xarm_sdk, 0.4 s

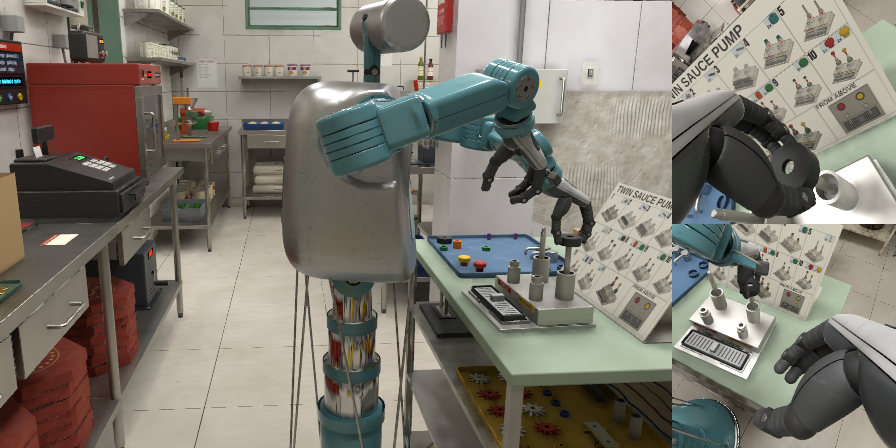R 258 -323 334, -35 43 -83, 94 13 -33, 40, tips 15 19 125, 21 74 125, 4 74 125. L 475 -121 191, 1 -2 -100, -95 -30 -1, 43, tips 15 -16 124, 24 -74 126, 6 -75 125. Base. Camera -53 -1414 529, 1 97 -23, 100 -1 0
right.set_servo_cartesian([258.3, -322.7, 334.3, -158.4, -26.7, 87.6])
right.set_gripper_position(356)
right.move_thumb(15.2, 19.0, 124.6)
right.move_index(21.1, 74.4, 125.1)
right.move_middle(4.2, 74.0, 124.9)
left.set_servo_cartesian([475.3, -121.4, 191.5, -179.5, -1.3, -72.5])
left.set_gripper_position(384)
left.move_thumb(15.2, -15.9, 124.4)
left.move_index(24.1, -73.9, 125.7)
left.move_middle(6.1, -74.5, 125.2)
base.move(0.0, 0.0, 0.0)

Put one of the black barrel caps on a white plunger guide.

right.set_servo_cartesian([258.5, -322.9, 334.2, -158.4, -26.7, 87.6])
right.move_thumb(15.3, 19.1, 124.6)
right.move_index(21.1, 73.9, 125.2)
right.move_middle(4.1, 73.6, 124.2)
left.set_servo_cartesian([475.7, -121.2, 184.8, -179.5, -1.3, -72.5])
left.set_gripper_position(253)
left.move_thumb(16.0, -26.8, 123.3)
left.move_index(22.7, -69.0, 124.2)
left.move_middle(6.1, -68.3, 123.9)
base.move(-0.1, 0.2, 0.0)
